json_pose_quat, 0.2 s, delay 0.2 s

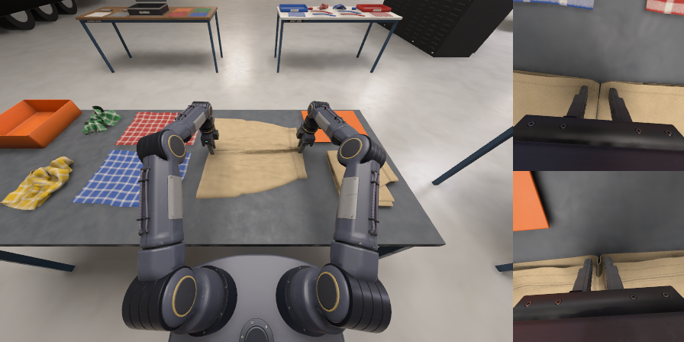R 675 -221 835, 0 15 -99, -100 -1 0, 19. L 673 224 835, 0 0 -100, 100 1 0, 33. Base. Head 0 52. Camera 49 0 1459, 61 0 -79, 0 -100 0
{"right": {"position": [0.675, -0.221, 0.835], "rotation": [0.050, -0.707, 0.703, 0.053], "gripper": 0.019}, "left": {"position": [0.673, 0.224, 0.835], "rotation": [0.000, -0.705, -0.710, 0.000], "gripper": 0.033}, "base": [0.000, 0.000, 0.000], "head": [0.000, 0.909]}

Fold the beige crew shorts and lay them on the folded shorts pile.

{"right": {"position": [0.674, -0.221, 0.834], "rotation": [0.047, -0.708, 0.703, 0.050], "gripper": 0.012}, "left": {"position": [0.673, 0.224, 0.833], "rotation": [0.001, -0.705, -0.710, 0.000], "gripper": 0.023}}
